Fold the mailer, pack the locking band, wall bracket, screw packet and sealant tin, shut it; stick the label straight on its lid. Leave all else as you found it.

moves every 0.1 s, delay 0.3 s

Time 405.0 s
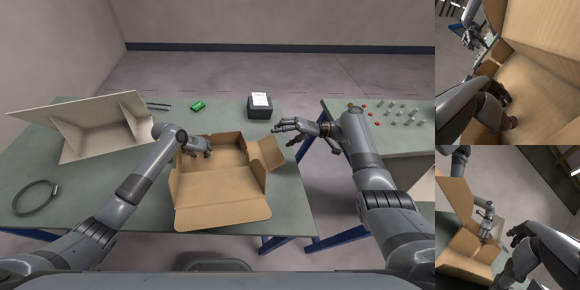C552 R565635366430570512431429513096t517487622i529606624m506597625r484591623e592599280 L479660360499598522401502487030t517476624i526430624m506430625r485430621e426616267 E500552

R498521503500508499500 Lt501500500
R492531503500512501500
R482527501501511503500
R474519499502508505500e491519480
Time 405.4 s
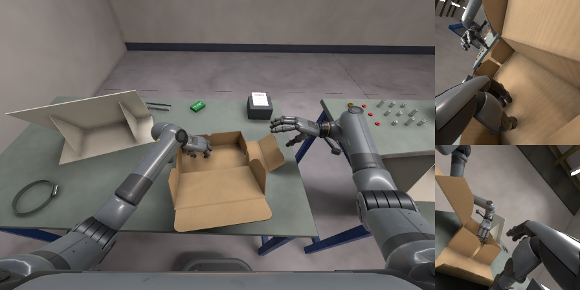C552 R565637367431571515431430515096t517487622i529606624m506606625r482607621e591601278 L479660360499598522401502487031t516477624i526430625m506430625r485430621e426616267 E500552

R471512498503506507500
R473509497503504509500
R479506498503501509500
R484506498503499508500
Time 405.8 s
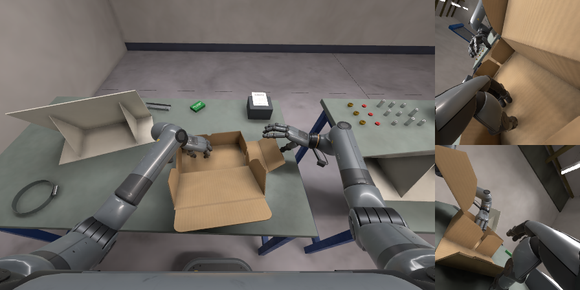C552 R555647366429565527439424523096t517487622i529606624m506607625r482607621e587609270 L479660360499598522401502487031t517477624i526430625m506430625r485430621e426616267 E500552

R487503500502497505500 Li501490501
R488501500500496501500
R489495501499496499500t501503501
R489491501499497498500t502506502 Lt500499500
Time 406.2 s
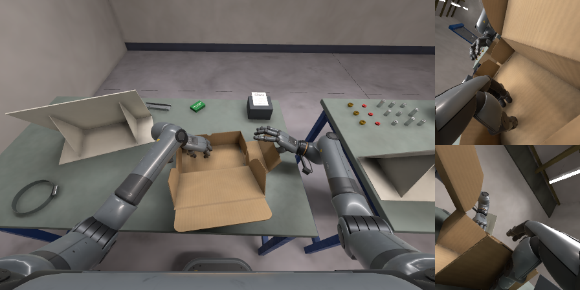C552 R548649365423556530447417520096t516486621i529606624m506607625r482607621e582611270 L479660360499598522401502487031t517477624i526430625m506430625r485430621e426616267 E500552

R489488501498497496500t503508503
R489489501498497496500t504510504
R492494501t504510504 Lt499499500i501489502
R495499501499499501500t505512505
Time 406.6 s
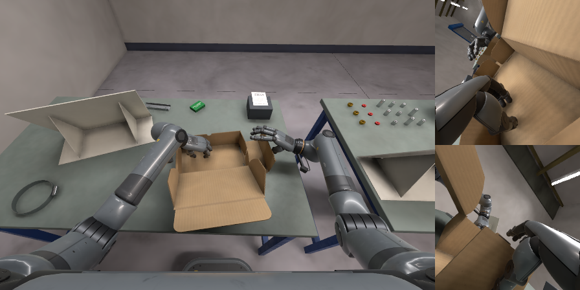C552 R544646365423559525444419518096t515481619i529606624m506607625r482607621e583611269 L478660360499598522401502487031t517477624i526431624m506430625r485430621e425616267 E500552

Rt505513505
Rt505514505
Rt505514505
Rt505514505 Lt501500500
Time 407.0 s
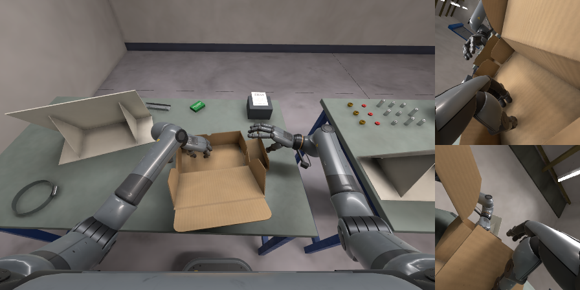C552 R543643365425562523440422518096t515482620i529606624m506607625r482607621e583611269 L478660360499598522401502487030t516476624i526431624m506430625r485430621e425616267 E500552

Li501488502
Rt505514504
hold
Rt505513504
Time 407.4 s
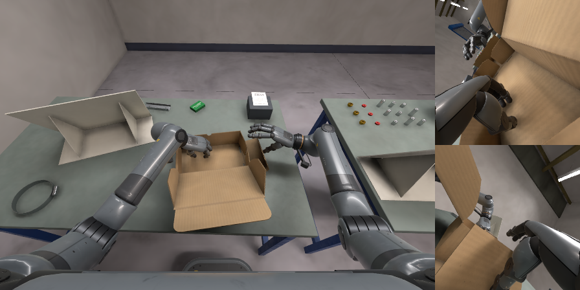C552 R543643365425562523440422518096t516485621i529606624m506607625r482607621e583611269 L478660360499598522401502487030t517476624i526431624m506430625r485430621e425616267 E500552

Rt505513504
hold
R492499501499498500500t505513504
R487493501499495498500 Li501488502
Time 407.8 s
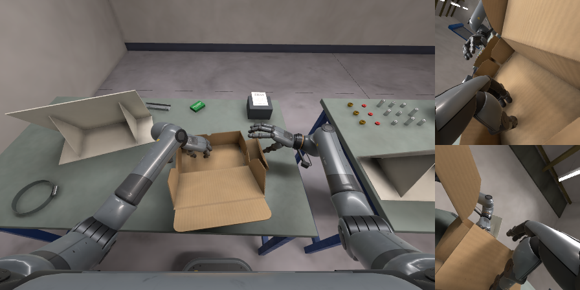C552 R543643365425563523440422518096t516487622i529606624m506607625r482607621e583611269 L478660360499598522401502487030t517476624i526431625m506430625r485430621e425616267 E500552

R482489501498492496500t505512504 Li501487502
R479487500498490496500
R477486499499488497500
R476487497499487498500
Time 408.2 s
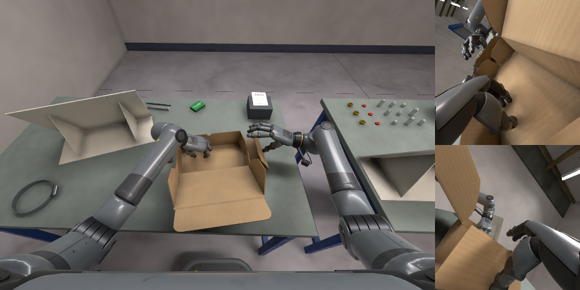C552 R541641364427566518436425515096t517487622i529606624m506607625r482607621e584610271 L478660360499598522401502487030t517476624i526431625m506430625r485430621e425616267 E500552

R473487497499487499500 Li501487501
R471487496499487501500t502510502
R469489495499488502500t500507502
R470490496499489502500t499502500
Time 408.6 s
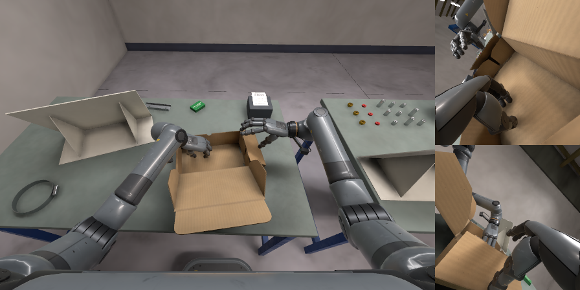C552 R533633363430572505429430504096t520490623i529606624m506607625r482607621e583606277 L478660361499598522401502487030t517476624i526430625m506430625r485430621e425616268 E500552

R471492496499492501500t498498500e491496509
R471495496500496501500t498497499 L501509499i501489501
R472502496500498501500t498495499 Li501490501
R475509497t498495499
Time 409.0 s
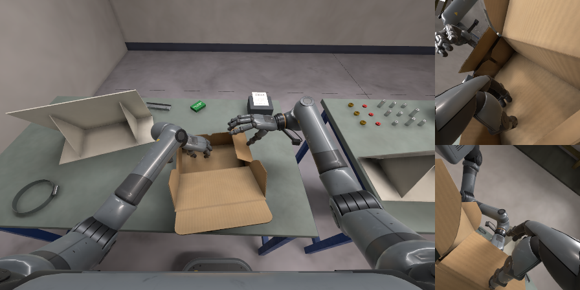C552 R520628360430571492429430492093t520497625i529606624m506607625r482607621e579604283 L479660360499598522401502487031t517476624i526429625m506430625r485430621e426615267 E500552

R482510499t498495499
R492506501t498496499
Rt499497499 Li501490502
Rt499497499 Lt499501500
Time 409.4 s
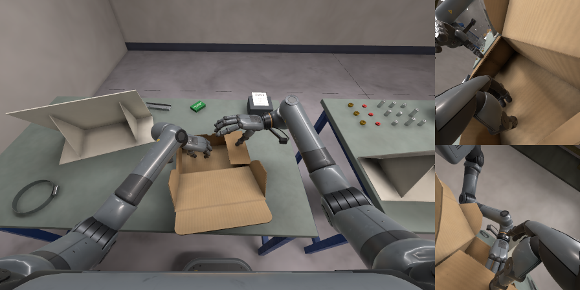C552 R508629357430571490430430490096t518490623i529606624m506607625r482607621e575606282 L479660360499598522401502487030t517476624i526429625m506430625r485430621e426616267 E500552

Rt499497499
R499502501 L500510499
hold
hold
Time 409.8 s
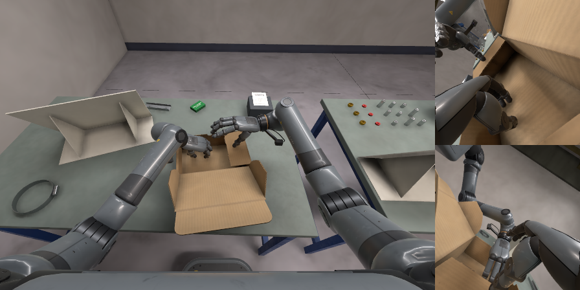C552 R508629358430571490430430491096t517488622i529606624m506607625r482607621e574606283 L479660360499598522401502487030t517476624i526430625m506430625r485430621e426616267 E500552

hold
R514482506t500503501i500496501m500497499r500495500 Li501489501
R528464509t500509502i499491501m500491499r501490500
R540465509500500501500t500512502i499489501m500489500r501487500
